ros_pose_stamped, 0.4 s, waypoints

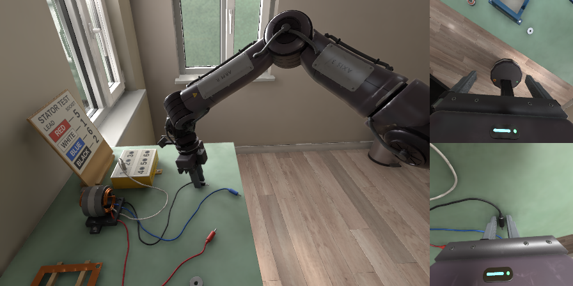R 335 -617 15, -14 15 -98, -71 -70 -1, 22. L 466 120 280, 0 0 -100, 0 -100 0, 110. Base. Camera 549 -98 534, -39 -74 -56, -88 47 -1
right_pose: {position: {x: 0.3354, y: -0.6171, z: 0.0146}, orientation: {x: -0.918, y: 0.383, z: 0.093, w: 0.042}}
right_gripper: {position: 0.0215}
left_pose: {position: {x: 0.4655, y: 0.1202, z: 0.2802}, orientation: {x: -1.000, y: 0.000, z: 0.001, w: 0.001}}
left_gripper: {position: 0.1100}
base: {forward: 0.0000, left: 0.0000, turn_left: 0.000}

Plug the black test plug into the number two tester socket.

right_pose: {position: {x: 0.3352, y: -0.6167, z: 0.0144}, orientation: {x: -0.918, y: 0.383, z: 0.094, w: 0.036}}
right_gripper: {position: 0.0002}
left_pose: {position: {x: 0.4661, y: 0.1208, z: 0.2802}, orientation: {x: -1.000, y: 0.000, z: 0.001, w: 0.000}}
